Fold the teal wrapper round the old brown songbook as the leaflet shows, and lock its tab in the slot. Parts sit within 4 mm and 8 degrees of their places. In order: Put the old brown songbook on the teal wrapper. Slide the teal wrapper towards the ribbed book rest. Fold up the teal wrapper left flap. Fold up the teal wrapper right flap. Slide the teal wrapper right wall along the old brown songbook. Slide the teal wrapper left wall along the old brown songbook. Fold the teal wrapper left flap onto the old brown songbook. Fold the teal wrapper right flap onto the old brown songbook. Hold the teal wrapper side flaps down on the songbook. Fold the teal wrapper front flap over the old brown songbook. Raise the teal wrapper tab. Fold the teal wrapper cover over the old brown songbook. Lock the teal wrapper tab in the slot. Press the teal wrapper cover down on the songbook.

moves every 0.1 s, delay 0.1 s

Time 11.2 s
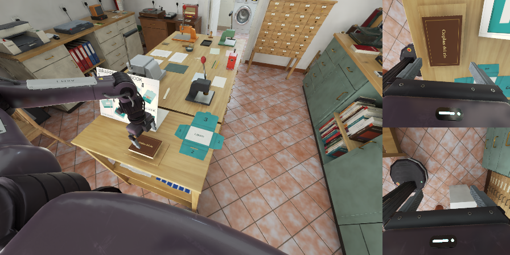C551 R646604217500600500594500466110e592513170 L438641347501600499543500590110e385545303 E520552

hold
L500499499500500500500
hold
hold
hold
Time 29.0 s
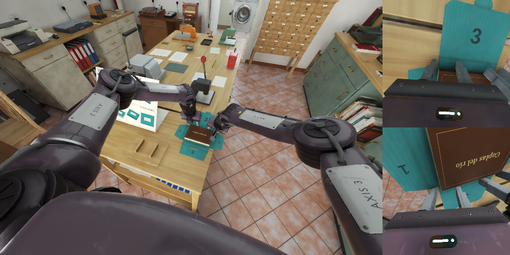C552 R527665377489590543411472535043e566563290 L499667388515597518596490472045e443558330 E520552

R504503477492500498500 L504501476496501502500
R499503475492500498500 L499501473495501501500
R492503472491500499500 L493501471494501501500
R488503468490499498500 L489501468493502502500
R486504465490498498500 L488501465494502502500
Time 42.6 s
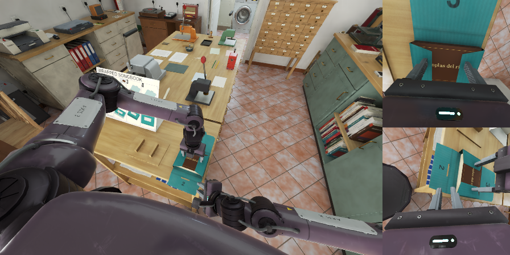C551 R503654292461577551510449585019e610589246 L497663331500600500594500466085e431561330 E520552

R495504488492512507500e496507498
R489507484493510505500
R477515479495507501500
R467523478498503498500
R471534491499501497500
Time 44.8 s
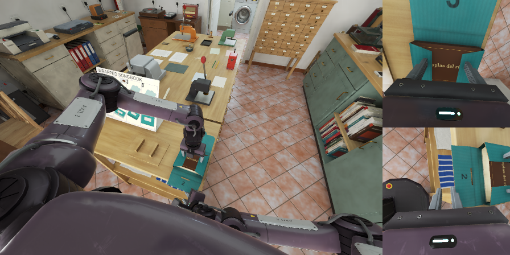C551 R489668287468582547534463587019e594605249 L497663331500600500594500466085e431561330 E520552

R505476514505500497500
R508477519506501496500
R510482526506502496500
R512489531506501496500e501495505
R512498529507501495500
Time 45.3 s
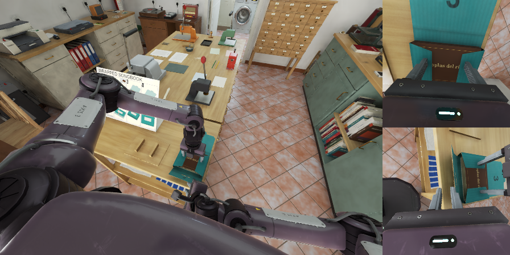C551 R493656296473579555532453582019e596603251 L497663331500600500594500466085e431561330 E520552

R510504527509501495500
R508510522510501495500
R507514517509501496500
R505514510506500498500
R503513503503500499500
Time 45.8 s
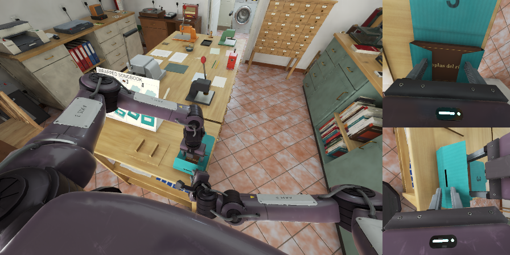C551 R498659309481571568529438573020e593592266 L497663331500600500594500466085e431561330 E520552

R501509499
R500506498
R500504497
hold
hold
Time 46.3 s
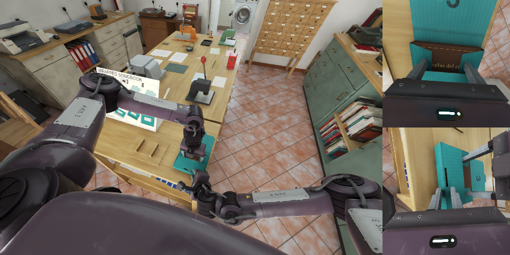C551 R498663311482569570528435571020e591590270 L497663331500600500594500466085e431561330 E520552

hold
hold
L499502499500500500504
hold
hold
hold
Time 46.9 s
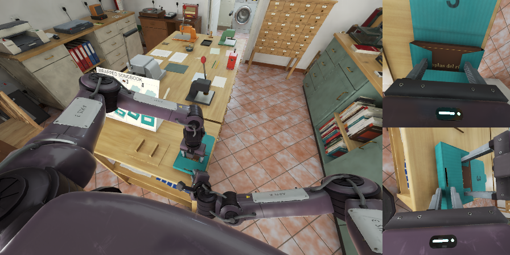C551 R499663311482569570528435571020e591590270 L497663331500600500594500466085e431561330 E520552

hold
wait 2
L499502499500500500497
L500502499
hold
hold
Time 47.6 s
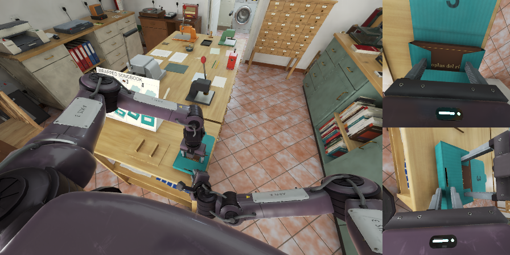C551 R499663311482569570528435571020e591590270 L497663331500600500594500466089e432561330 E520552

hold
hold
L502491505500495500476
L505482512500490500500
L506485516500486500500
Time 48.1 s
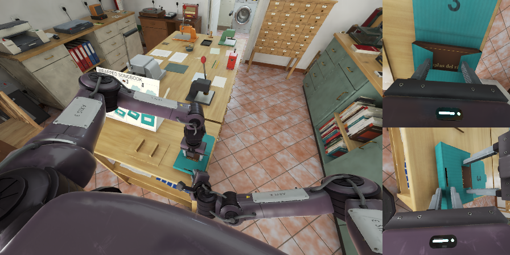C551 R499663311482569570528435571020e591590270 L498660333500600500596500472064e432560330 E520552

L506493517500482500500
L507497517500481500500
L508497517500481500500
L508497518500481500500e513498502
L507497518500482500500e511500501
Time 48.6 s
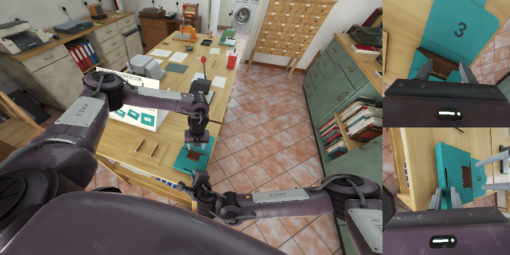C552 R498663311482569570528435571020e591590269 L502657342500600500600500506062e434560330 E520552

L507498518500482500500e512502501
L507500517500481500500e514504501
L508500516501481500500
L507502515500482501500
L506503514500482501500
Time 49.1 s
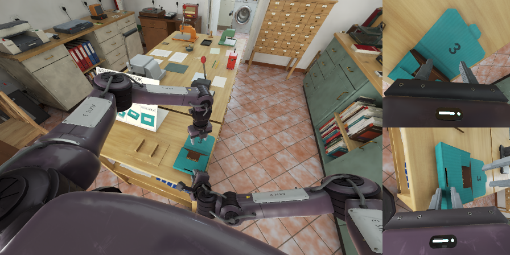C552 R498663310482569570528435571020e591590269 L506657353500600499591500541062e440561331 E520552

L506504513500481500500
L506505513500481500500
L507505514500482501500
L507505514500482501500
L507506513500481500500e520503498
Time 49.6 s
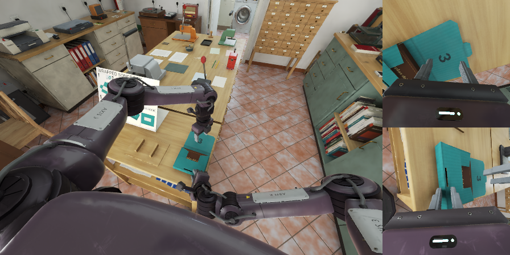C552 R498663310482569570528435571020e591590269 L509660361499600498571502571062e448564330 E520552

L506506513500481500500e522500498
L507505513500482501500
L507505513500482501500
L506506512500483500500
L503511506500489500500
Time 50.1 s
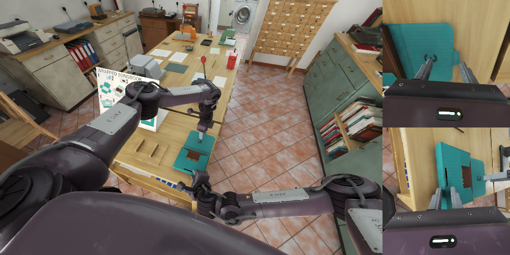C552 R498663310481569570528435571020e590590269 L513664369499600497541503591062e460566328 E520552

L500515500
L499510498
hold
L499502498
hold
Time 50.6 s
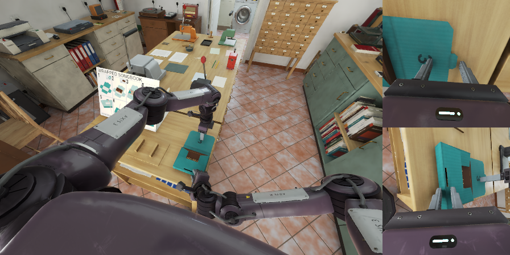C551 R498663311481569570528435571020e591590270 L514668371499600497535503594061e464570327 E520552

L498502497
L497501493499500500500
L495500489499499500500
hold
L497500493
L498499495
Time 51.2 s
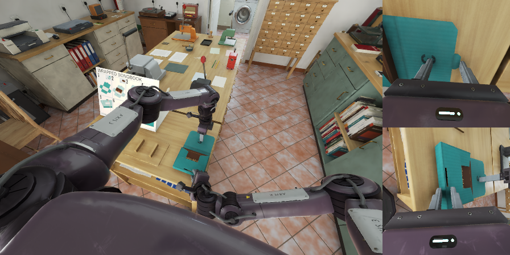C552 R498663310481569570528436571020e591590269 L513668368500600498534502594062e460570327 E520552

L498498495
L499495496
L499493497
L500494500498500501500
L501497503
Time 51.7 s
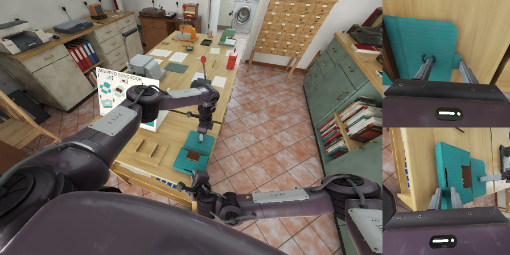C552 R498663310481569570528436571020e591590269 L513666368499600497534503594062e459569328 E520552

L502502502498501501500
L500505500
hold
L499500499
hold
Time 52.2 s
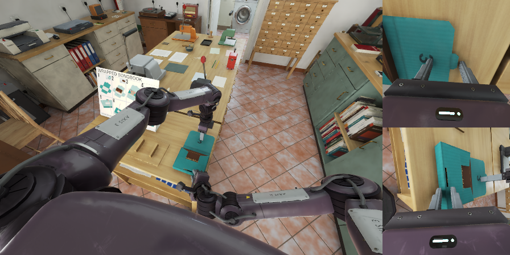C552 R498663310481569570528436571020e590590269 L513668370498600494535506594062e466570326 E520552

hold
hold
hold
L498499497
L497499497
hold
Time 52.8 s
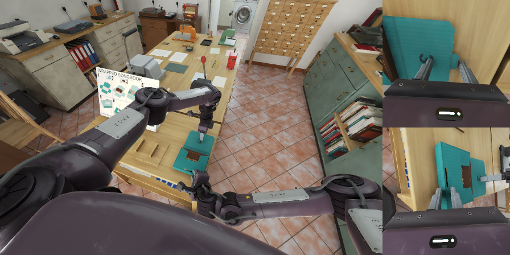C552 R498663310481569570528436571020e590590269 L513668369498600494535506594062e465570326 E520552

hold
hold
L499499496
L498499495500499500500
L497499494
L497500494
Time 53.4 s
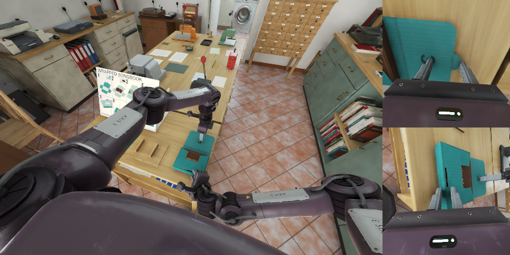C552 R498663310481569570528436571020e591590269 L513667369498600494534506594062e464570327 E520552

L497500495504500498500
L498500494508500497500
L497499494508500497500
L497498493507500497500
L497498492505500498500
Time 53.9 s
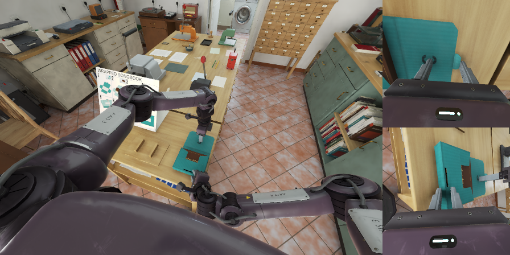C552 R498663310481569570528436571020e591590269 L512667368502600505534495594063e452569329 E520552

L497499491504500499500
L497501491
L497501491
L497501491498501501500
L497501491496501501500
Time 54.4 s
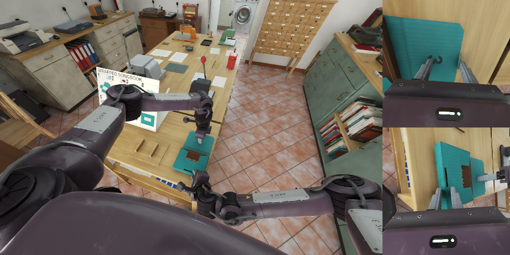C551 R498663310481569570528436571020e591590269 L511667364504599512533488594062e445569329 E520552

L497502492493500502500
L498502494492500503500
L499501496495500502500
L500500499
L501498502504500499500
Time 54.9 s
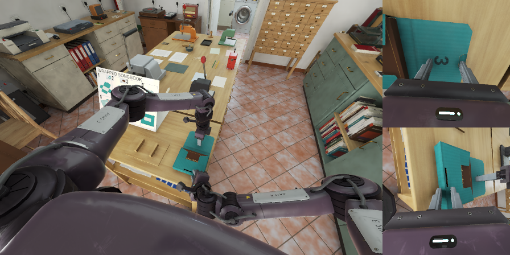C552 R498663310481569570528436571020e591590269 L510667361501600502534498594062e448570329 E520552

L502496506508500497500
L503496509504500498500
L504497510498500500500
L504501506493500503500
L501505501490500504500
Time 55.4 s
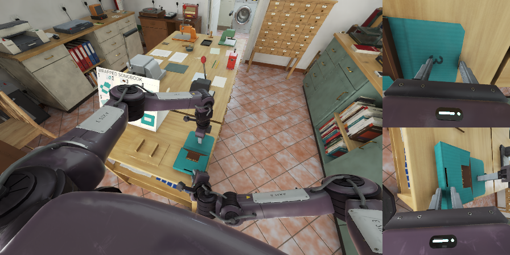C551 R499663310482569570528436571020e591590269 L511666365503600506534493594062e449569329 E520552

L499504495
L497500492498500501500
L496499493
hold
hold
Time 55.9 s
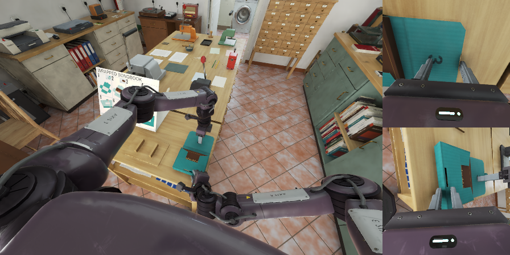C552 R498663310481569570528436571020e591590269 L511668364499600497534503594063e455570328 E520552

L499499495
L499496496
L500493497
L500494499
L501498501498500501500
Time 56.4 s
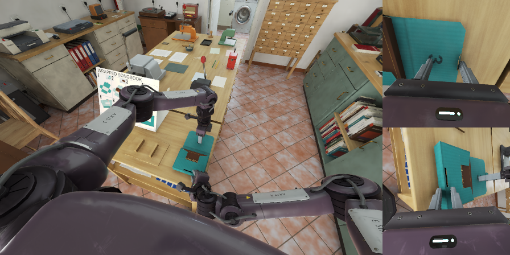C552 R498663310481569570528436571020e591590269 L511666364499600497534503594062e454569328 E520552

L501502502498500501500
L501505501
L500504499499500500500
hold
L499499499
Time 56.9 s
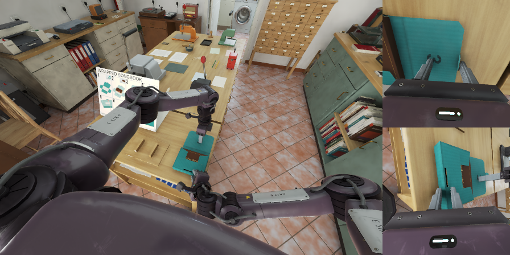C552 R498663310481569570528436571020e591590269 L511668365498600494534506594062e458570328 E520552

hold
hold
hold
L498499497
L497499496499499500500
L496499496498499501500e505496499
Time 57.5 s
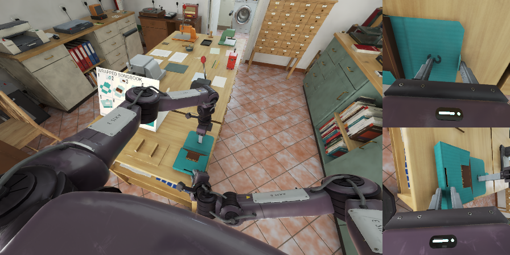C552 R498663310481569570528436571020e591590269 L511667365498600494534506594062e458570328 E520552

L496498495498499501500e505494500
L497494495e503494502
L498491495e501492502
L498485494e498488503
L498480493e498484504
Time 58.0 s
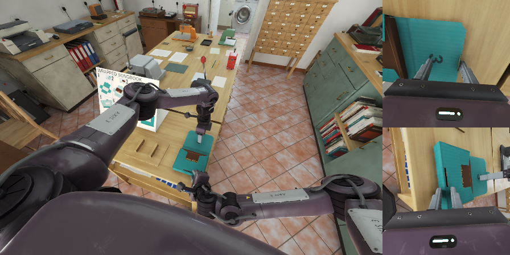C552 R498663310481569570528436571020e590590269 L510665364498600492532508594063e457567329 E520552

L497475491496500501500e503478503
L497471489494500502500e507476502
L495468485492501503500e508473500
L494466481491501503500e506472500
L492466476492500503500e500471499
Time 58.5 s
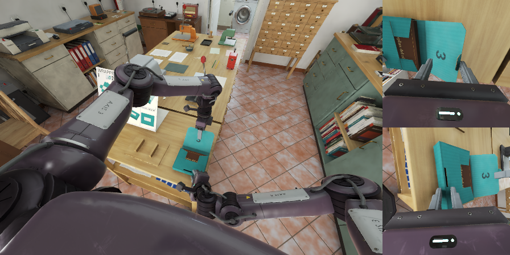C552 R498663310481569570528436571020e591590269 L508651361495599485532516594062e456553330 E520552

L491469473493500503500e494472499
L489474471e488472498
L488479468e479474498
L487485464501500500500e473481498
L487491463503500499500
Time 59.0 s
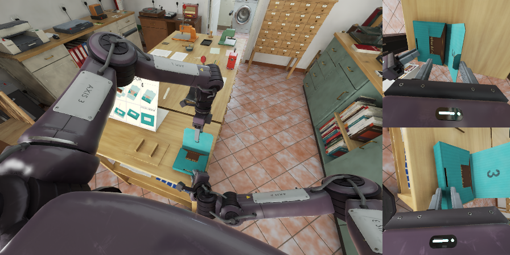C552 R498663310481569570528436571020e591590269 L503635346492597476531525592062e449537330 E520552

L488497465505500498500
L490503471505500497504
L498514489503499496500
L507524507501499494500
L506528511500499492500
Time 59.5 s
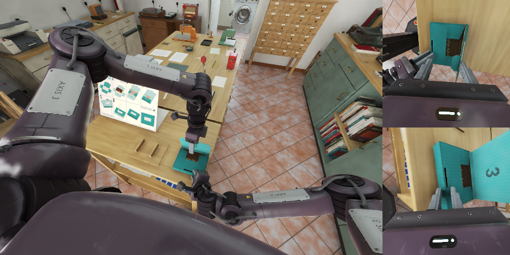C551 R499663311482569570528436571020e591590270 L499636331497599484532516593062e435536329 E520552

L500527505501499490500
L493519487503499487500e466512495
L488511470506499485500
L488511467508500484500
L490515472508500485500
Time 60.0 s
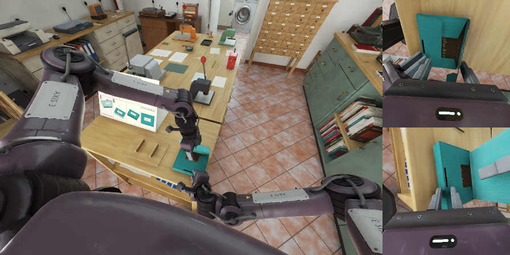C552 R498663310481569570528436571020e591590269 L498649328518598489532505595066e420545327 E520552

L495510484505500491500
hold
hold
hold
hold
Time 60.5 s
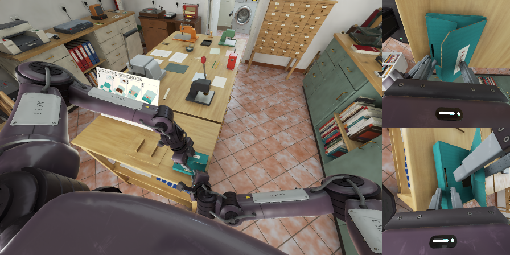C551 R499663310482569570528436571020e591590270 L495653321531595497532493594066e409550322 E520552

hold
hold
L501500499
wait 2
L498504497503499495500
L495509495507498492500e475518484
L495511495508498493500
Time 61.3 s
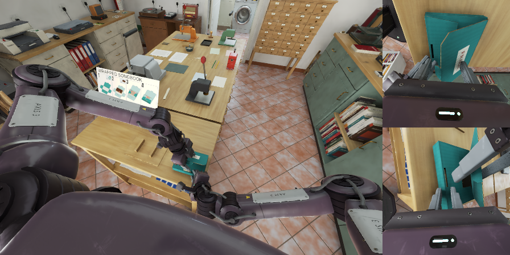C551 R498663310481569570528436571020e591590269 L495654320536593500531488594066e406551321 E520552

L498512497508499494500
L500511499
L500508499502500499500
L501504499
hold
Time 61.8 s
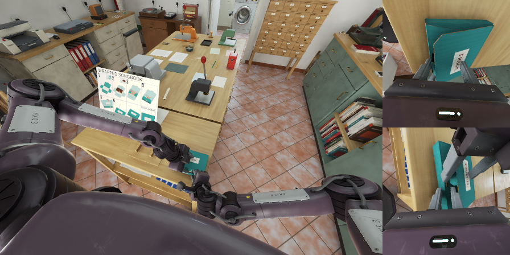C551 R499663311482569570528436571020e591590270 L494659320542590509529477593066e400557317 E520552

hold
R510491487495498504500
R521481476490497508500e545495459
R530480477488498509500e546493449
R534485485487499507500e537492450 L500502499501500501497
R538487488485499506500e530484460 L500502499498500501500
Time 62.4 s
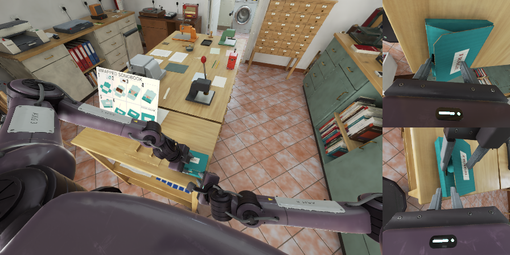C551 R506657304473575560531447579019e606588255 L494659320542590509529477593066e400557316 E520552

R540487488483499507500e525475471 L500503499495500501500
R530491491487500505500 L500503499496500501500
R513496495 L500502499498500501500
R502499498498500500500 L500502499498500501500
L500502499496500501500
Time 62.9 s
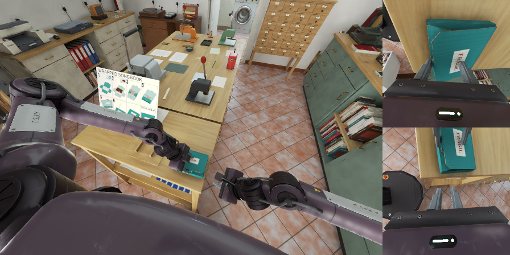C551 R522652300466584543534469589019e617579241 L494660320541591504529482594063e401557317 E520552

L500503499494500502500
L501504500493500503500
L501504500492500503500
L501504500492500503500
L500503499494500502500
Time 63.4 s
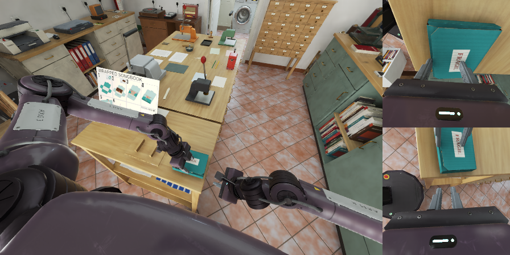C551 R522652300466584542534470589019e617579242 L494661320537593494530495595063e404557320 E520552

L500503500496499501500
hold
hold
R500500499500500500540 L499494500499500501518
L496482501
